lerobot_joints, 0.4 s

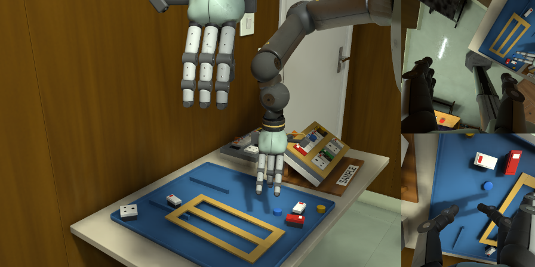R joints 78 45 -108 120 -71 -21 71, 378 -202 85, -1 -1 -100, -2 100 -1, 35, tips 0 -27 145, 23 101 131, 0 26 147, -23 100 131. L joints -26 137 50 124 -74 40 -110, 418 246 457, 0 0 -100, 0 -100 0, 126, tips 0 76 145, 23 -74 147, 0 -74 147, -23 -74 147. Torso joints 891. Base. Camera 279 813 598, 27 -90 -35, -96 -28 -2
{"right_j1.pos": 77.9, "right_j2.pos": 45.3, "right_j3.pos": -108.2, "right_j4.pos": 120.3, "right_j5.pos": -70.9, "right_j6.pos": -20.6, "right_j7.pos": 71.5, "right_grip.pos": 28, "right_thumb_x.pos": 0.0, "right_thumb_y.pos": -27.3, "right_thumb_z.pos": 145.1, "right_index_x.pos": 23.0, "right_index_y.pos": 101.0, "right_index_z.pos": 130.6, "right_middle_x.pos": 0.0, "right_middle_y.pos": 25.7, "right_middle_z.pos": 146.6, "right_ring_x.pos": -23.0, "right_ring_y.pos": 100.3, "right_ring_z.pos": 131.3, "left_j1.pos": -25.7, "left_j2.pos": 136.5, "left_j3.pos": 49.6, "left_j4.pos": 124.1, "left_j5.pos": -74.1, "left_j6.pos": 40.3, "left_j7.pos": -109.9, "left_grip.pos": 100, "left_thumb_x.pos": 0.0, "left_thumb_y.pos": 75.7, "left_thumb_z.pos": 144.9, "left_index_x.pos": 23.0, "left_index_y.pos": -74.1, "left_index_z.pos": 146.5, "left_middle_x.pos": 0.0, "left_middle_y.pos": -74.1, "left_middle_z.pos": 146.5, "left_ring_x.pos": -23.0, "left_ring_y.pos": -74.1, "left_ring_z.pos": 146.5, "t1.pos": 891.2, "forward.pos": 0.0, "left.pos": 0.0, "turn_left.pos": 0.0}

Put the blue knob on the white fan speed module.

{"right_j1.pos": 74.0, "right_j2.pos": 36.1, "right_j3.pos": -109.5, "right_j4.pos": 119.7, "right_j5.pos": -70.7, "right_j6.pos": -25.8, "right_j7.pos": 80.2, "right_grip.pos": 28, "right_thumb_x.pos": 0.0, "right_thumb_y.pos": -27.6, "right_thumb_z.pos": 145.6, "right_index_x.pos": 23.0, "right_index_y.pos": 102.8, "right_index_z.pos": 128.8, "right_middle_x.pos": 0.0, "right_middle_y.pos": 26.4, "right_middle_z.pos": 147.1, "right_ring_x.pos": -23.0, "right_ring_y.pos": 103.5, "right_ring_z.pos": 128.0, "left_j1.pos": -25.7, "left_j2.pos": 136.5, "left_j3.pos": 49.7, "left_j4.pos": 124.2, "left_j5.pos": -74.1, "left_j6.pos": 40.4, "left_j7.pos": -109.8, "left_grip.pos": 100, "left_thumb_x.pos": 0.0, "left_thumb_y.pos": 75.7, "left_thumb_z.pos": 144.9, "left_index_x.pos": 23.0, "left_index_y.pos": -74.1, "left_index_z.pos": 146.5, "left_middle_x.pos": 0.0, "left_middle_y.pos": -74.1, "left_middle_z.pos": 146.5, "left_ring_x.pos": -23.0, "left_ring_y.pos": -74.1, "left_ring_z.pos": 146.5, "t1.pos": 890.5, "forward.pos": -0.1, "left.pos": 0.1, "turn_left.pos": 0.0}
